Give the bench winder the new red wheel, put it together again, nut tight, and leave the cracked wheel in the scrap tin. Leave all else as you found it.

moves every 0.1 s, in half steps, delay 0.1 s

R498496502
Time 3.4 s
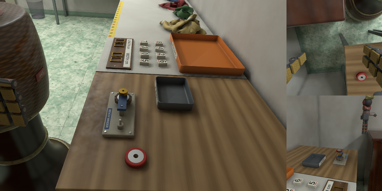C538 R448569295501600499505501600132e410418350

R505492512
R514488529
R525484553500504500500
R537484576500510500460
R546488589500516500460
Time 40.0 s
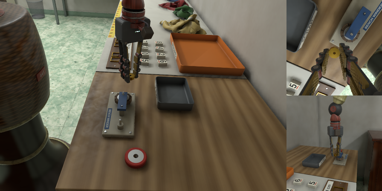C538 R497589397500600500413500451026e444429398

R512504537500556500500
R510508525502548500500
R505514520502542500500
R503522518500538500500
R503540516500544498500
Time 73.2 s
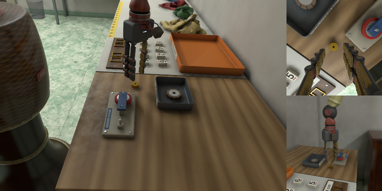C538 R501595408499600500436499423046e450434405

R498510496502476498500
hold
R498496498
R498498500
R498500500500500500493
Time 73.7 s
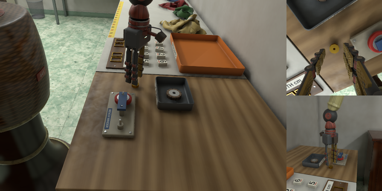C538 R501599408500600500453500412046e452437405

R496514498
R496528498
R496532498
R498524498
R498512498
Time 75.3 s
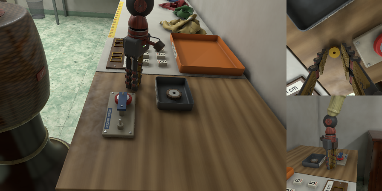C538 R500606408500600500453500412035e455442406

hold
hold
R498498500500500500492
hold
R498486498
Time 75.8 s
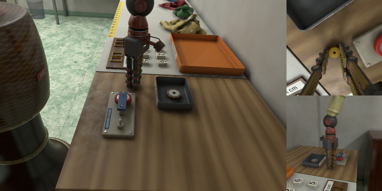C538 R500606408500600500453500412026e455442406

R498468498
R498442496
R498420492500500500504
R490422475
R483442449
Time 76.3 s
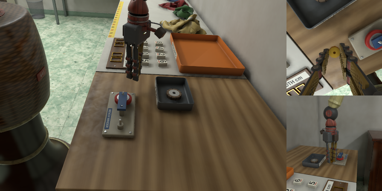C538 R500595408500600500453500412026e449434405

R477466425
R472484408500502500500
R470496408
R473500420
R480506443
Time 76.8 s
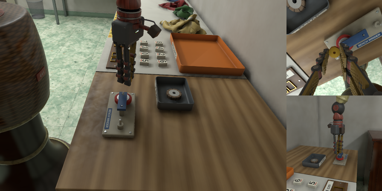C538 R494587386500600501453501412026e442427393

R488516469
R495518488
R498508498
R498498500
hold
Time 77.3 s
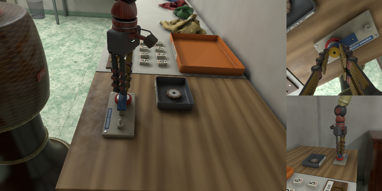C538 R492591380500600500453500412026e443429389

hold
hold
R498500502
R496502502
R496504502
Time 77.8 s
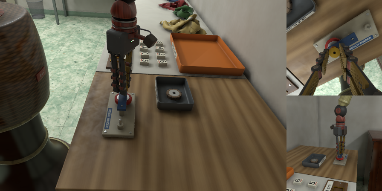C538 R492591380500600500453500412026e443429389

R496506500
R498508500
R498508500
hold
hold
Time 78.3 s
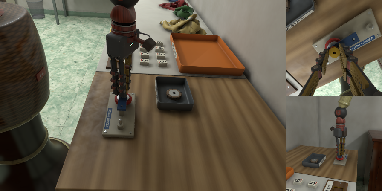C538 R491593380500600500453500412026e444431389

hold
hold
R498500500500528500500
R498500500500558500500
R498500500500584500500
R498500500500604500500
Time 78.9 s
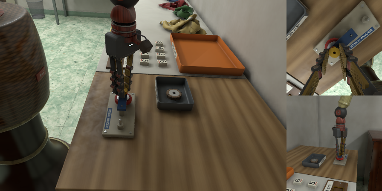C538 R491593380500600500430500429026e444431389

R498500500500612500500
R498500500498612500500
R496500500498612500500
R496500500500614500500
R496500500500614500500
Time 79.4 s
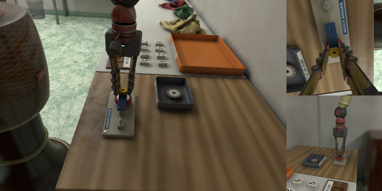C538 R492593380500600499401500512026e444431389

R494500500500614500500
R494500500500612500500
R494500500500612500500
R494500500500614500500
R494500502500614500500
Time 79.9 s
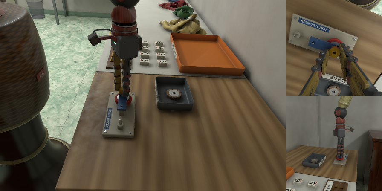C538 R492593380501600500471500596026e444431389

R494500502500612502500
R494500502500612502500
R494500504500614500500
R494500504500614500500
R494500504500612500500
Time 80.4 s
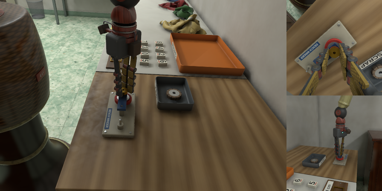C538 R492594380500600500568500573026e444431389

R496500504500612500500
R496500504500614500500
R496500504500614500500
R496500504500612500500
R498500504500612500500
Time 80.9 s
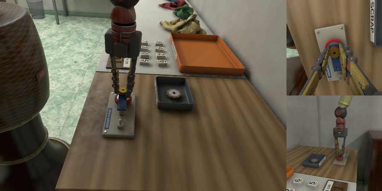C538 R491594380500600499597500478026e444431389

R498500504500614500500
R498500504500614500500
R498500504500612500500
R498500502500604500500
R498500502500566500500
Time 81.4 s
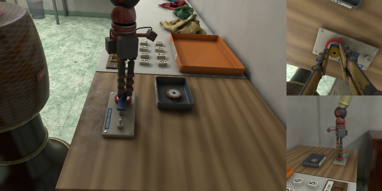C538 R491594380500600500531500405026e444431389

R498500502500526500500
hold
hold
R498496500
hold
hold
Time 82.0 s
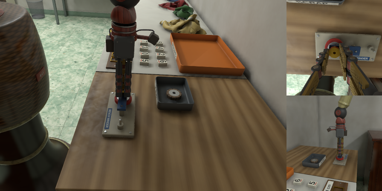C538 R491594380500600500511500401026e444431389

hold
R498498500500498500510
R498500502500498500509
R498500500500498500500
R500498500500490500500
R500498500500454500500
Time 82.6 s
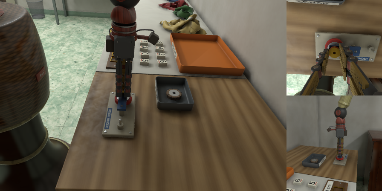C538 R491594380500600500512500401027e444431389

R498498500502414500500
R496498498502394500500
R498496498502390500500
R498496500502390500500
R498496500502392500500
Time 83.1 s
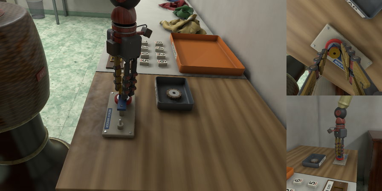C538 R491594380500600500569500428035e444431389

R498498498502392500500
R498498498500390498500
R498498500500390498500
R498496500502392500500
R498496500502392502500
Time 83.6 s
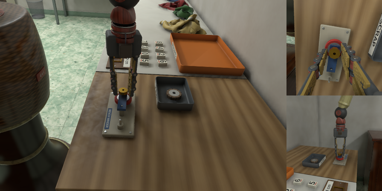C538 R491594380500600500595500531035e444431389

R498498498500390500500
R498498498500390500500
R498496500502392500500
R500496500502392500500
R498498498500390500500
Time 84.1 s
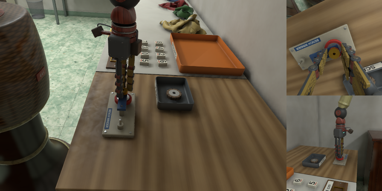C538 R491594380500600500523500597035e444431389

R498498498500390500500
R498496500502390500500
R498496500502392500500
R498498500500392500500
R498498500500390500500
